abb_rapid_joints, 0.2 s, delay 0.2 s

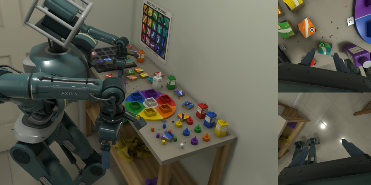R joints 1 130 6 102 131 -88 13, 361 -411 300, 0 0 -100, 0 -100 0, 110. L joints 88 122 -97 132 -95 82 14, 198 469 59, 0 0 -100, 6 -100 0, 60. Torso joints 331. Base. Camera 513 -1056 923, -11 84 -53, 98 17 7
T_ROB_R: MoveAbsJ [1.4,129.9,5.9,102.4,130.5,-87.8,13.3], vmax, fine, tool0;
T_ROB_R: g_MoveTo 110.0;
T_ROB_L: MoveAbsJ [87.6,122.2,-97.3,132.2,-95.5,82.2,13.9], vmax, fine, tool0;
T_ROB_L: g_MoveTo 60.0;
Set_torso [330.7];
Set_base [0.0,0.0,0.0];

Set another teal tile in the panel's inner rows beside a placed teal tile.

T_ROB_L: MoveAbsJ [86.1,121.3,-101.5,131.5,-98.5,77.6,14.5], vmax, fine, tool0;
Set_base [-0.1,-0.2,0.0];
